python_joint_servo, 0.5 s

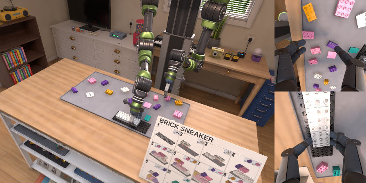R joints -23 46 39 -18 -53 -150, 715 20 894, -5 -1 -100, -100 2 5, 41, tips 0 -27 144, 12 31 146, -12 31 146. L joints -18 -1 125 -12 -88 -164, 453 119 977, -2 0 -100, 100 3 -2, 77, tips 0 48 146, 12 -46 147, -12 -47 147. Torso joints 666. Base. Camera 1371 285 1662, -73 -30 -61, -43 90 8
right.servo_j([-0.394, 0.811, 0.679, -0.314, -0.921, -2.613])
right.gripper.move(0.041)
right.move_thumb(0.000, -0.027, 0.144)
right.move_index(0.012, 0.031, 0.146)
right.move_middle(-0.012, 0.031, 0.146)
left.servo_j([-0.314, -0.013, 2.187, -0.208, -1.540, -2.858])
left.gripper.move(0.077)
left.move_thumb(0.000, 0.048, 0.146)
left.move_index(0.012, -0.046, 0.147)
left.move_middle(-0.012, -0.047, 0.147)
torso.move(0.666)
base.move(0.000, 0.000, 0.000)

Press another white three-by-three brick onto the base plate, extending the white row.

right.servo_j([-0.394, 0.804, 0.694, -0.312, -0.928, -2.615])
right.gripper.move(0.047)
right.move_thumb(0.000, -0.032, 0.144)
right.move_index(0.012, 0.034, 0.147)
right.move_middle(-0.012, 0.034, 0.147)
left.servo_j([-0.314, -0.014, 2.187, -0.208, -1.539, -2.858])
left.move_index(0.012, -0.047, 0.146)
left.move_middle(-0.012, -0.047, 0.146)
